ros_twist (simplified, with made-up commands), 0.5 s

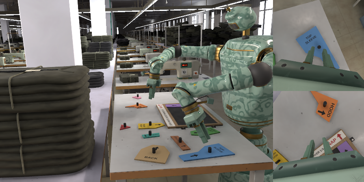R 551 -242 88, 13 -8 -99, -58 -81 -1, 28. L 479 379 59, -36 31 -88, 66 75 -1, 27. Base. Camera 924 1279 491, -17 -96 -23, -98 19 -3

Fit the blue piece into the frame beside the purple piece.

right_twist: {linear: {x: 0.001, y: 0.000, z: 0.001}, angular: {x: 0.00, y: 0.00, z: 0.00}}
right_gripper: {position: 0.028}
left_twist: {linear: {x: -0.008, y: 0.007, z: -0.025}, angular: {x: 0.02, y: 0.00, z: -0.02}}
left_gripper: {position: 0.027}
cmd_vel: {linear: {x: 0.000, y: 0.000}, angular: {z: 0.000}}
